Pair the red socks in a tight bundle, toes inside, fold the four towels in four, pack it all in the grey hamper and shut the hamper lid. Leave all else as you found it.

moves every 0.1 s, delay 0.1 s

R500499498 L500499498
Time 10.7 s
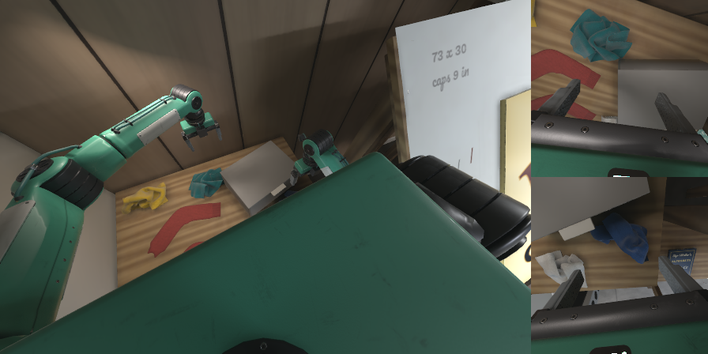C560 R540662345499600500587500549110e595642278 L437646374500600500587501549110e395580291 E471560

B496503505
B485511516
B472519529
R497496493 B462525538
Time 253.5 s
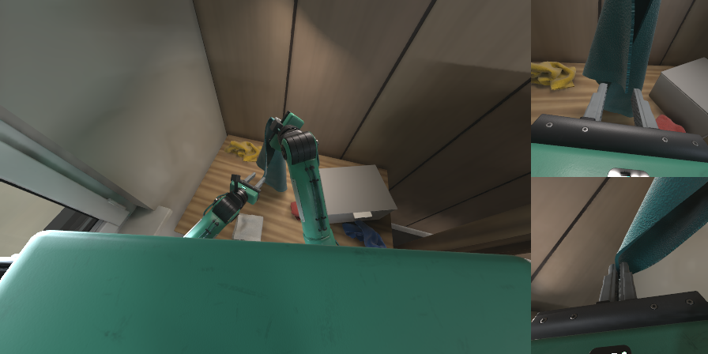C558 R508604377477538590446571456004e547647265 L493659352547534581586500450036e407648237 E503558

L509504513
L509504513500500500495
L507503510
L505503507
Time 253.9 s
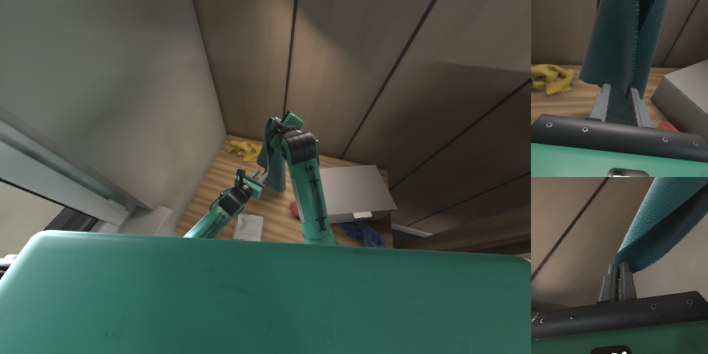C558 R508604377477538590446571456004e547647265 L497661359548534581586500450027e411649243 E503558

hold
hold
hold
L500499499500500500491
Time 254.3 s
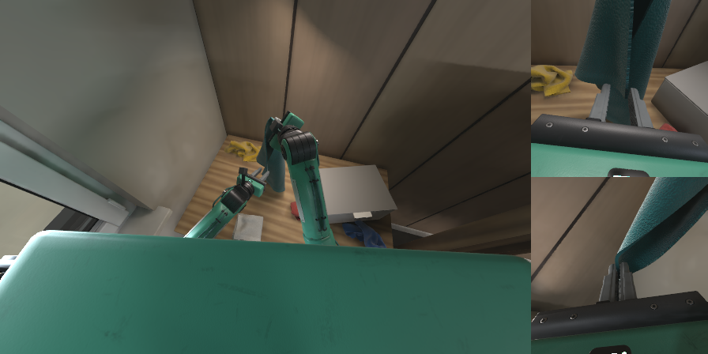C558 R508604377477538590446571456004e547647265 L498662361548534581586500449027e413649245 E503558

hold
hold
L501499499
L501499499500500500491
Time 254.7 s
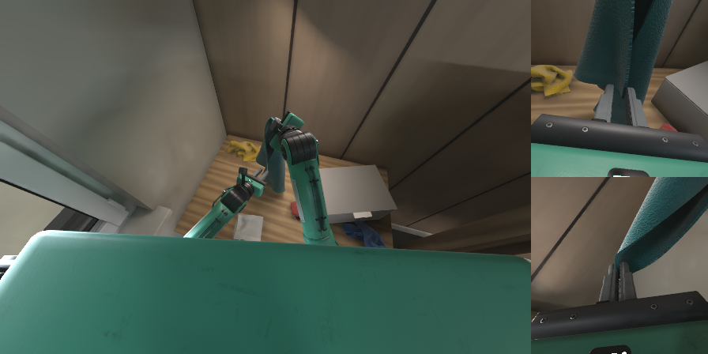C558 R508604377477538590446571456004e547647265 L498662361548534581586500449018e412649245 E503558

hold
hold
hold
L500499499501500500492
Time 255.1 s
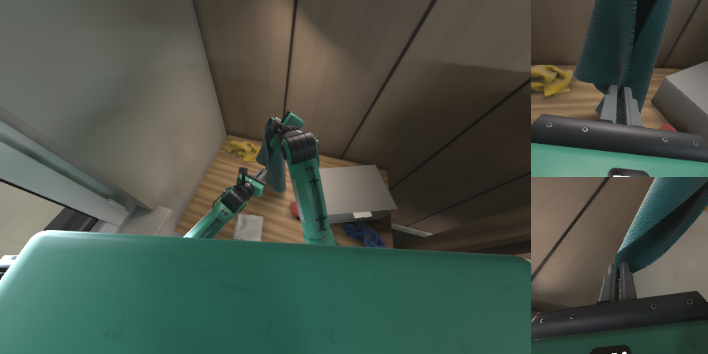C558 R508604377477538590446571456004e547647265 L498662361548534581586499449008e412649245 E503558

hold
L501499498500500500500
hold
L501499499
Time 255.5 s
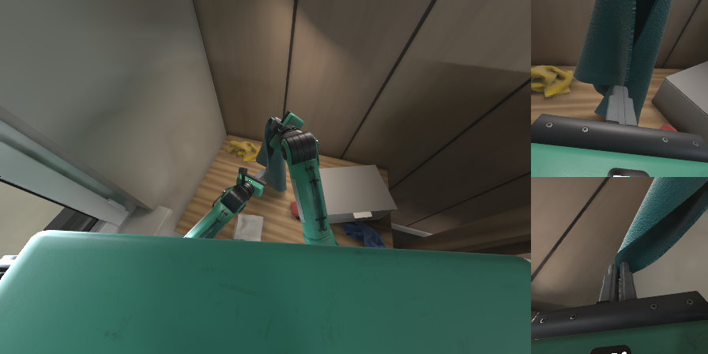C558 R508604377477538590446571456004e547647265 L498662361548534581586500449000e413649245 E503558

hold
hold
hold
hold
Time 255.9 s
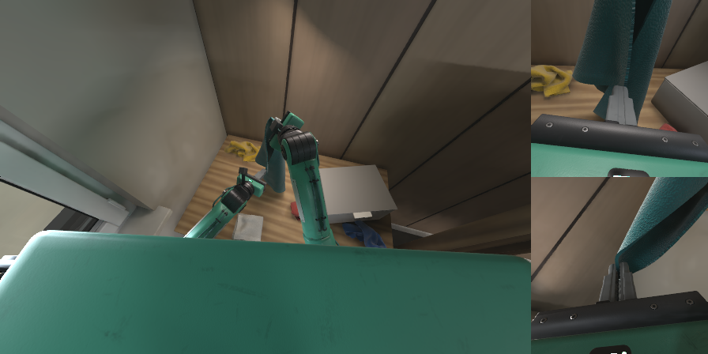C558 R508604377477538590446571456004e547647265 L498662361548534581586499449000e413649245 E503558

hold
hold
hold
hold
